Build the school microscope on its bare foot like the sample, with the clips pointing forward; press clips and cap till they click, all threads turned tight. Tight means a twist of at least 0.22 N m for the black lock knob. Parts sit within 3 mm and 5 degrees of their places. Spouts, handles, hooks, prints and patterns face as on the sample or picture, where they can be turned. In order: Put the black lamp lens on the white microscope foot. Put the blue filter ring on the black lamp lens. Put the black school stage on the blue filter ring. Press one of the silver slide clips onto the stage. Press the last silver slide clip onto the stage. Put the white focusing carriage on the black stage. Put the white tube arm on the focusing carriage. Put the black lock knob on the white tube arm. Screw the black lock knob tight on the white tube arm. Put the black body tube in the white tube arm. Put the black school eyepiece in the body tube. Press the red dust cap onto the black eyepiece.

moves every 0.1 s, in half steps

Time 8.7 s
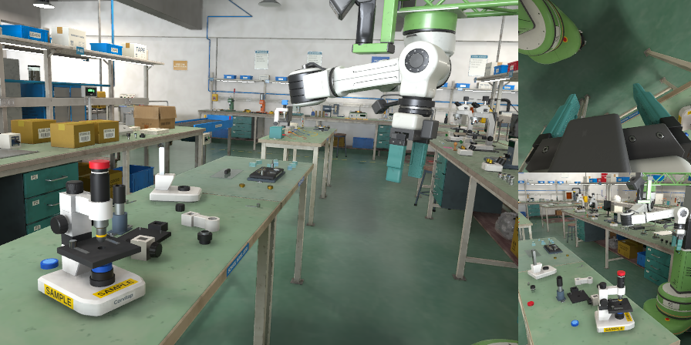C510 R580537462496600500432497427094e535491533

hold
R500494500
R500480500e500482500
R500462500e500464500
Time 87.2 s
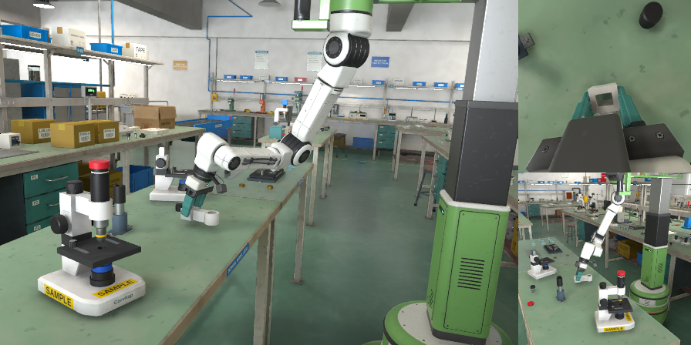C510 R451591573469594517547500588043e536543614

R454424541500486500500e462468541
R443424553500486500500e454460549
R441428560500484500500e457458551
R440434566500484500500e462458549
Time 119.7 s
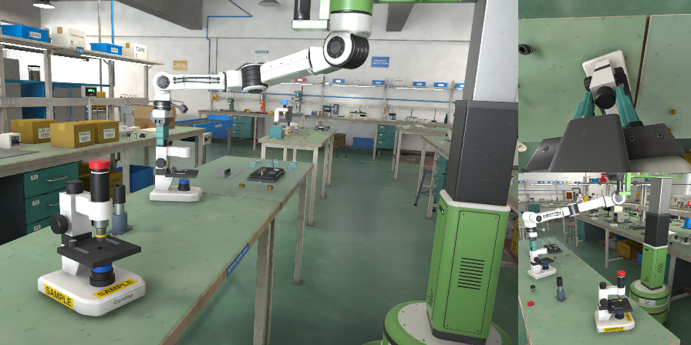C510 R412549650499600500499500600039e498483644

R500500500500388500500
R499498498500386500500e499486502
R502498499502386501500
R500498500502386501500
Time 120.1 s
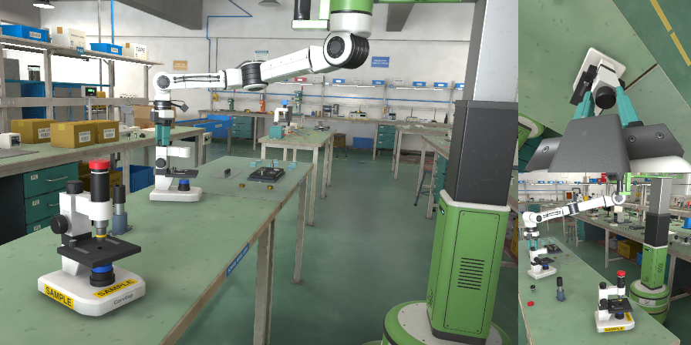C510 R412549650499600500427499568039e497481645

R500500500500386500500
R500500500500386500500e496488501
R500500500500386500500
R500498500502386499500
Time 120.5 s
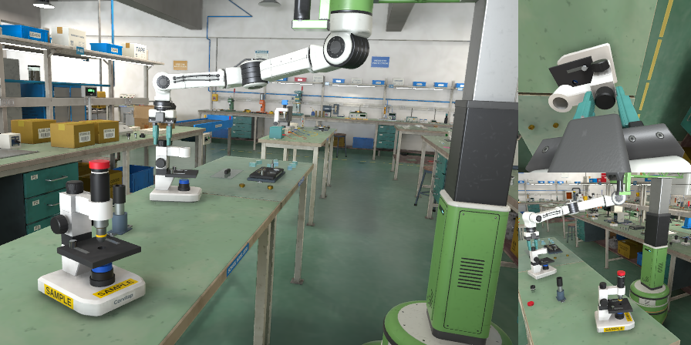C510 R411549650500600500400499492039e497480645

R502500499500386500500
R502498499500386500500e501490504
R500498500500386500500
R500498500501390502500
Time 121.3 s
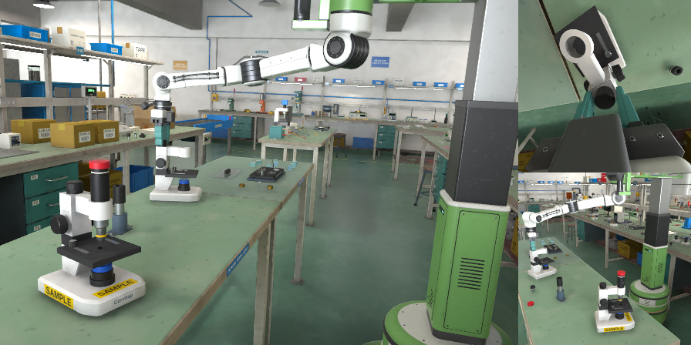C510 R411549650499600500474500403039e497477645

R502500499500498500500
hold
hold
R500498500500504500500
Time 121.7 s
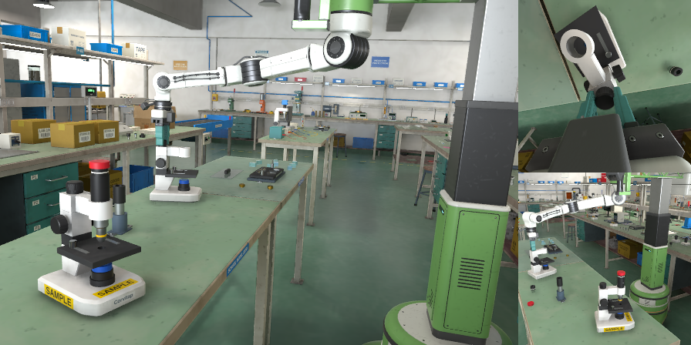C510 R412549650500600500474500403031e497477645

R500498500500522500500
R500498500500548500500
R500500500500578500500
R500500500500600500500e498502499
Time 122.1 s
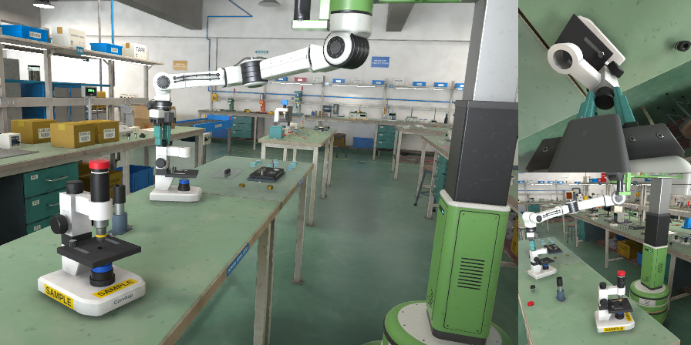C510 R412549650499600500437500422031e497478645

R500500500500610500500
R500500500498614501500
R500500500498614501500e502508499
R500500500498614501500
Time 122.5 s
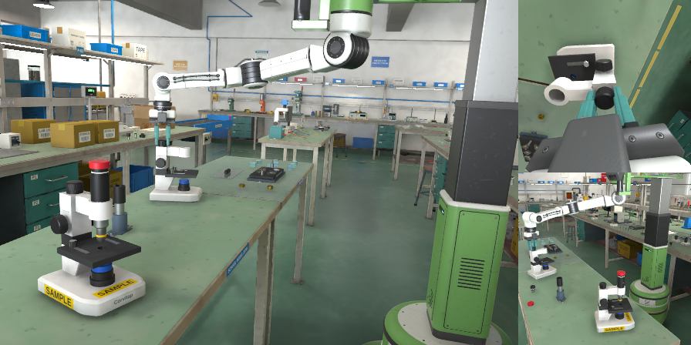C510 R411549650500600500400500492031e497479645

R500500500498614501500
R500500500498614501500e502506499
R502500499498614501500
R502500499498614501500
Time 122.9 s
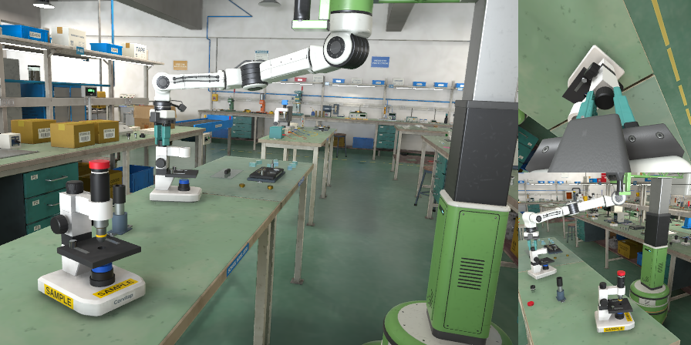C510 R411549650500600500427500568031e497481644

R502500499498614501500e500508500
R502500499498614501500
R502500499498614501500
R502500499498614501500e502510499
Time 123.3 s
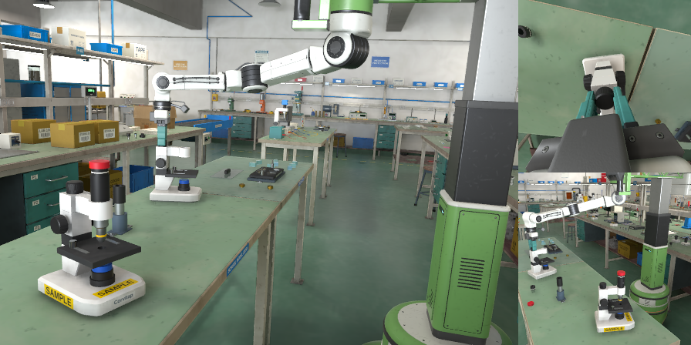C510 R411549650499600500500500600031e497483644

R502500499498614501500
R502500499498614501500
R502500499498614501500e501510498
R501500498498614501500
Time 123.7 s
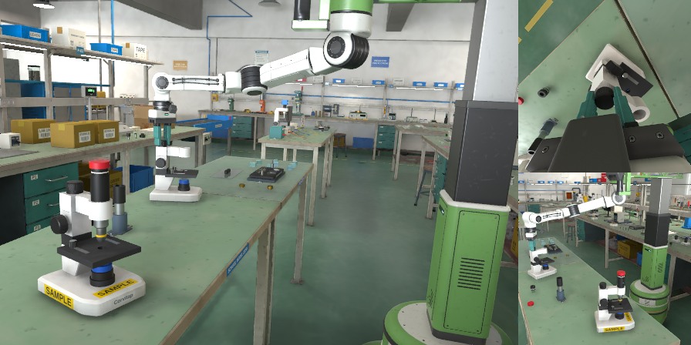C510 R411549650500600501573499568031e497485642

R501500498498614501500
R501500498498614501500e503512495
R501500498499614502500
R501500498499614502500
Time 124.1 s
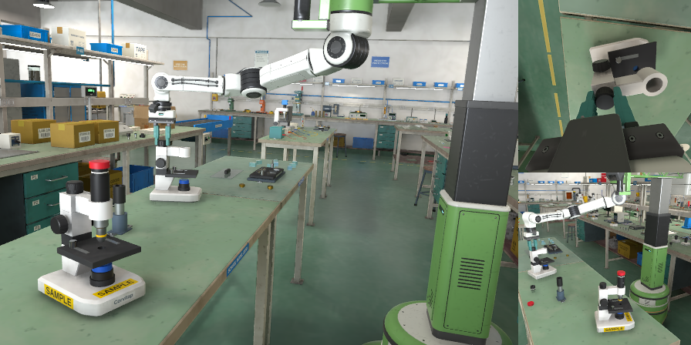C510 R411549650500600501600500493031e497487641

R501500498499614502500e503516497
R501500498499610502500
R499500498499592502500
R499500498499566502510
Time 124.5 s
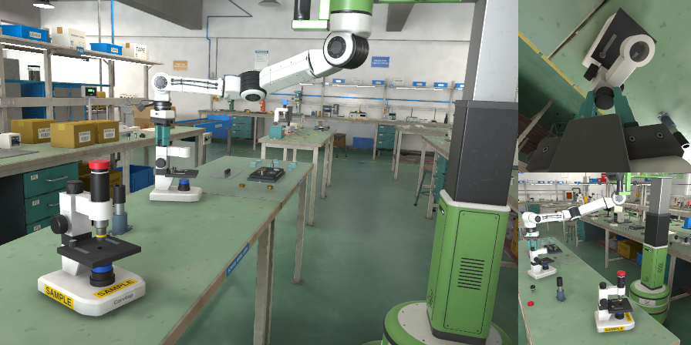C510 R412550650500600500570500429031e497490639

R499500498499536502508e504502505
R499500498501514502500
hold
R500498500500500500500
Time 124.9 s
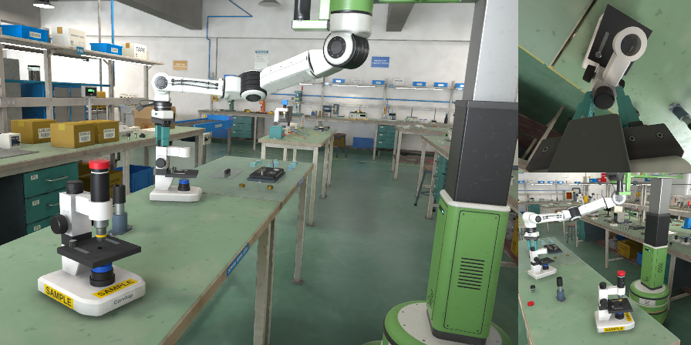C510 R411550650500600500562501422039e497490640

hold
hold
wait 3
R500500500500478500500
R500500500500454500500
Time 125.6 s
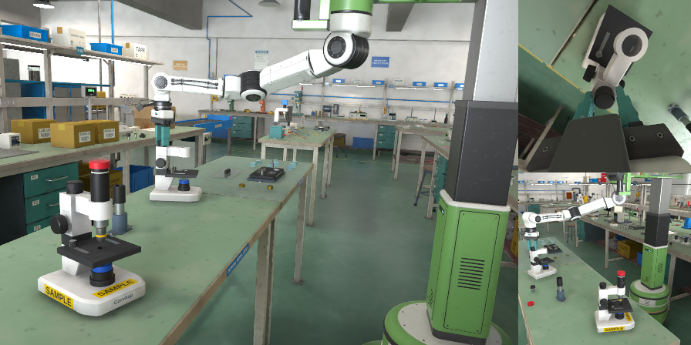C510 R411550650500600500566500425039e497490640

R501498502500426500500
R502498501500404500500
R502498499500394500500e503486511
R500500500500392500500
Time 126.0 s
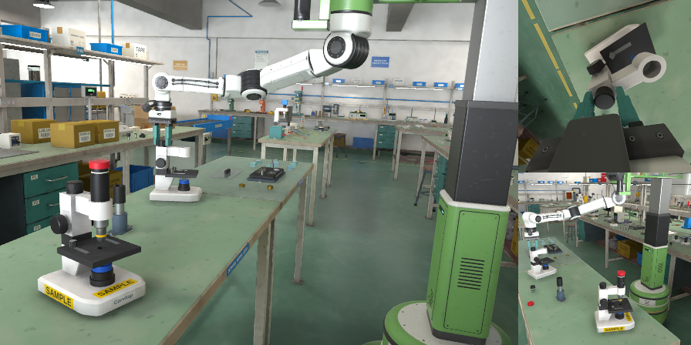C510 R412550650500600500598500479039e497488641

R500498500500390500500
R499500498500390500500
R500498500500392500500e504486507
R500498500500392500500
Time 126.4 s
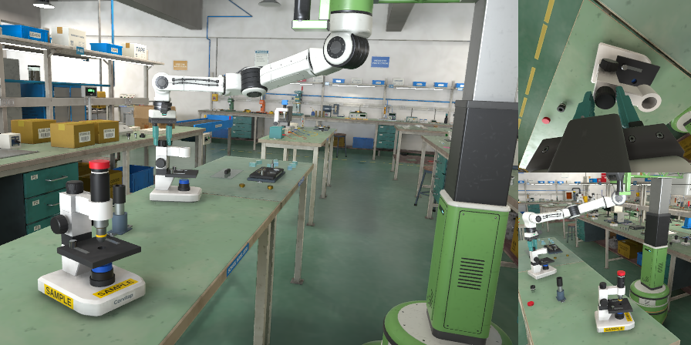C510 R411550650500600500584500555039e497486642

R502498499500390500500
R501500498500390500500e504488507
R500500500501392502500
R501500502500392500500
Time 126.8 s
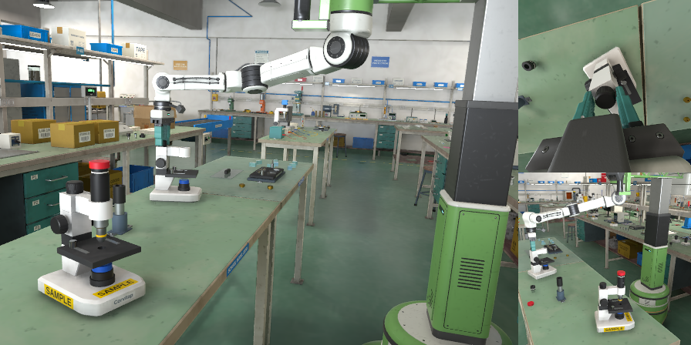C510 R411549650499600500520500598039e497483644

R500500500502392499500
R500498500502390499500e499486502
R500498500500390500500
R501498502500392500500
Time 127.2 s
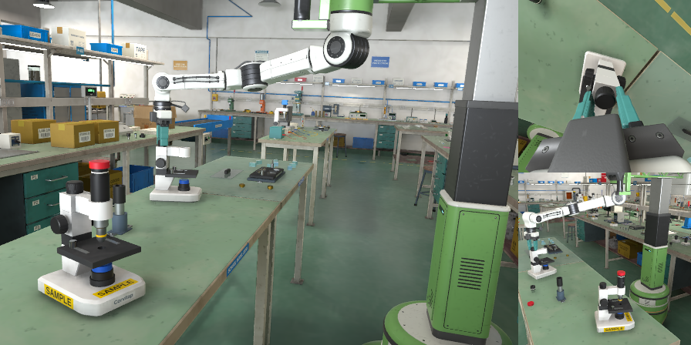C510 R411549650500600500445500583039e497481644

R501500498500392500500e504490505
R500498500501390502500
R500498500500390500500
R500500500500396500500
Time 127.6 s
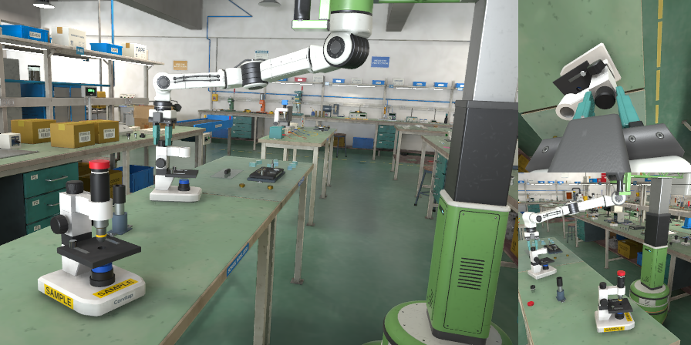C510 R411549650499600500402500520039e497480644

R499500498500414500500e500492500
R502500499500436500461
R500498500500464500500
R500498500500486500500
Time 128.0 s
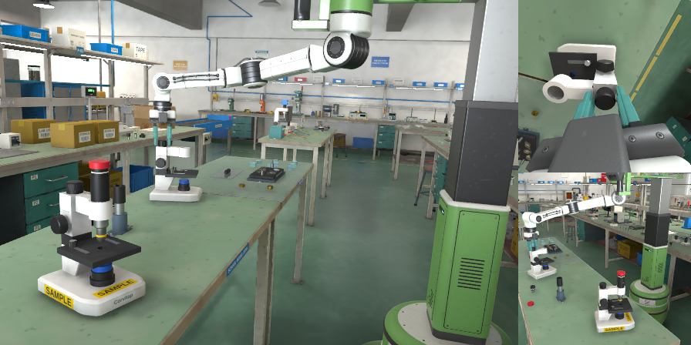C510 R411550650500600499404500472036e497479644

R500498500
hold
hold
R500498500501504502500
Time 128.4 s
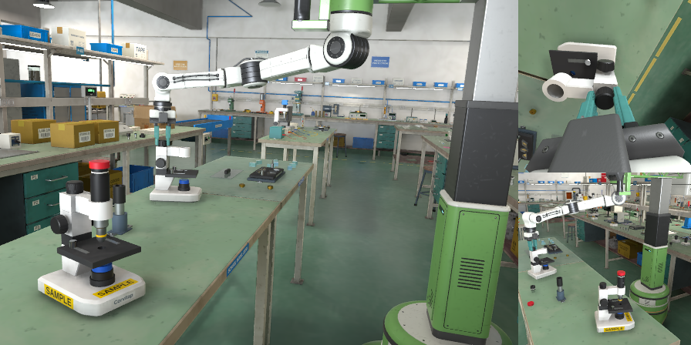C510 R411550650500600499404500471031e497479644

R500498500501520502500
R500498500500544500500
R500498500500570500500
R500498500500590500500e504502501
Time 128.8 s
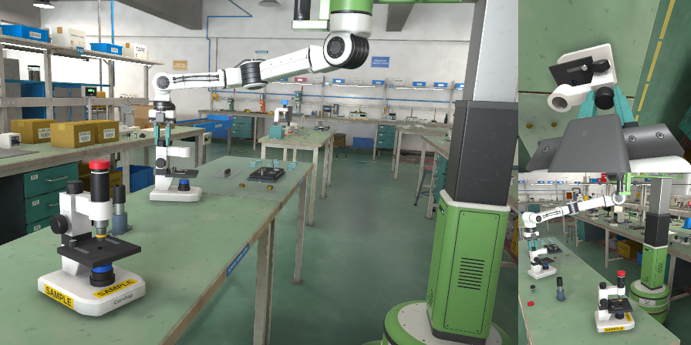C510 R411550650500600500400500508031e497480644

R500500500500600500500
R502500499500604500500
R502500499500604500500e502506501
R502500499500602500500
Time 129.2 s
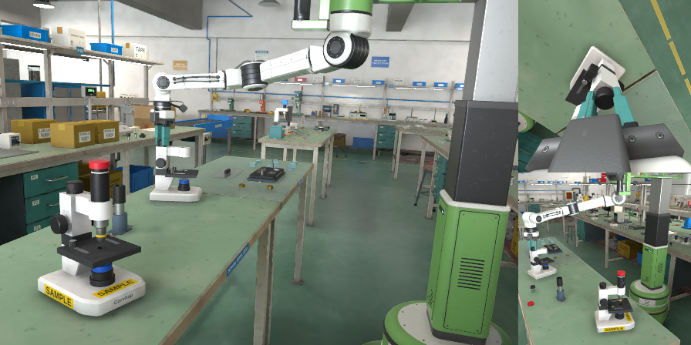C510 R411550650499600500432500574031e497481644

R502500499500602500500
R502500499500604500500
R502500499500604500500e499506498
R502500499498602501500
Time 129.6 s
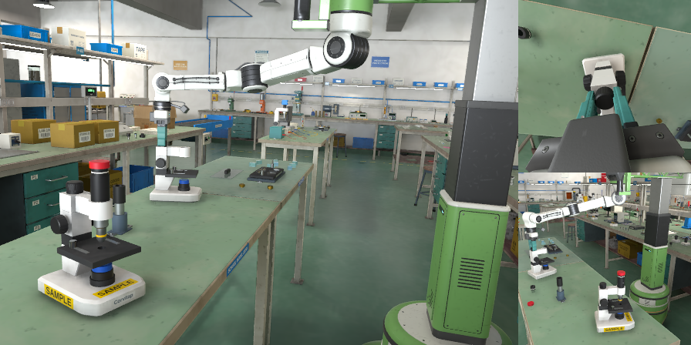C510 R411550650499600500500500600031e497483644

R502500499498602501500
R502500499498604501500e502508499
R501500498498604501500
R501500498498604501500
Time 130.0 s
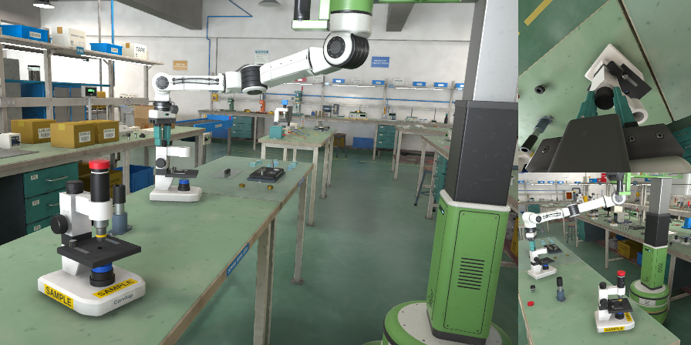C510 R411550650500600501568500573031e497484643

R501500498498602501500
R501500498498602501500e501508498
R501500498498604501500
R501500498498598501500
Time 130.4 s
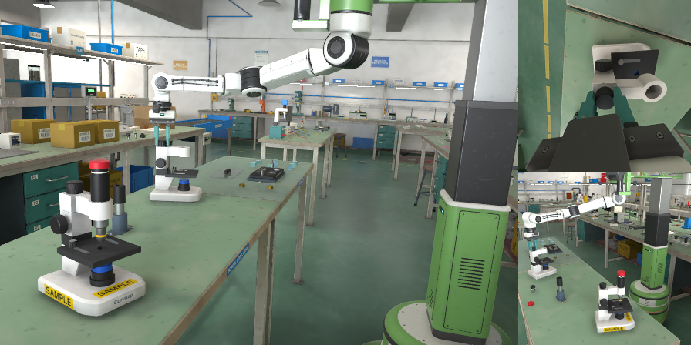C510 R411550650500600501600500508031e497486641

R501500498499574502500
R501500498499548502500
R501502498499536502500
R501502498499532502500
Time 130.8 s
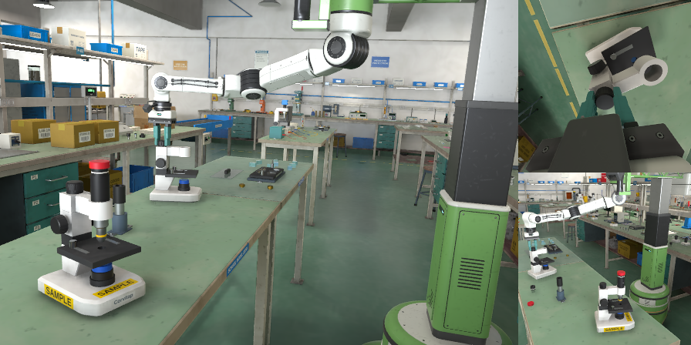C510 R411550650500600500596500472031e497488640

R499504498499532502500e503502503
R499504498499532502500
R499504498499532502500
R501506498501530502500
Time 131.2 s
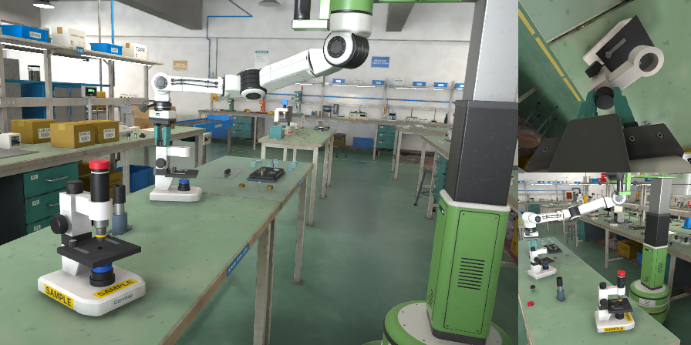C510 R412550650500600500587500451031e497488640

R501506498501526502500
R501506498501520502500
hold
hold
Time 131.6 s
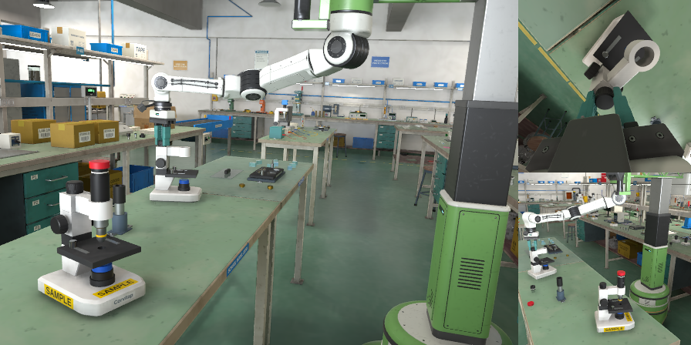C510 R412550650500600500582500442031e497489640

R499506498501502502500
hold
hold
R500500500500500500500
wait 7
R500500500500500500514
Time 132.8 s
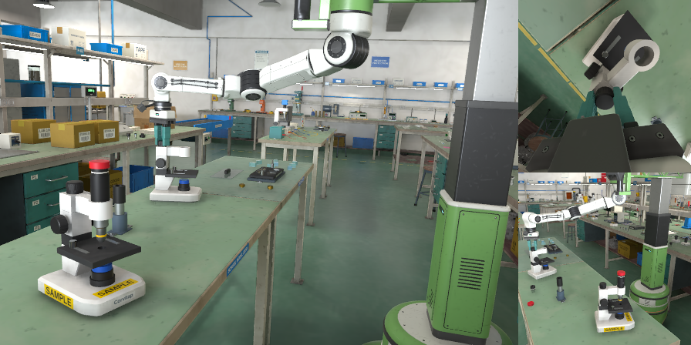C510 R412550650500600500581500442031e497489639

hold
hold
hold
hold
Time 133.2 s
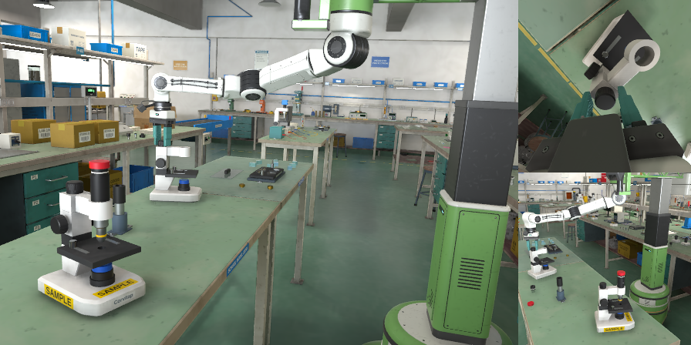C510 R411550650500600500581500442045e496489639

hold
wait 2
R502480499501500502500
R501462496501498502510
R501464481502490499500
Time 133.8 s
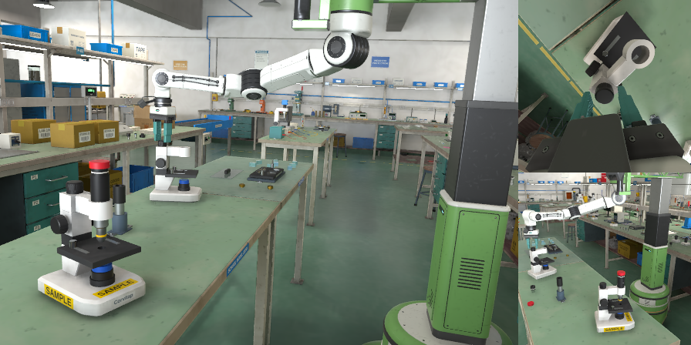C510 R412545650500600501582501443045e497488641

R501478462503480497500
R502490443505470496500
R501494435505464496500
R500498429505462496500e492502488
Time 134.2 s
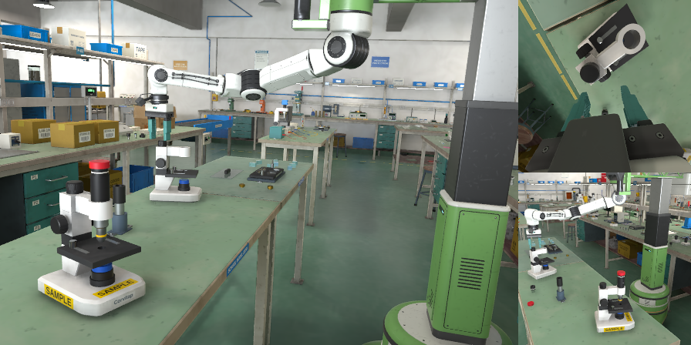C510 R412543638501600504593500462055e497489640

R500498429508462498500e493500490
R500498429508462498500e494502485
R502500429506462498500e489504483
R500502429506462498500e490502482
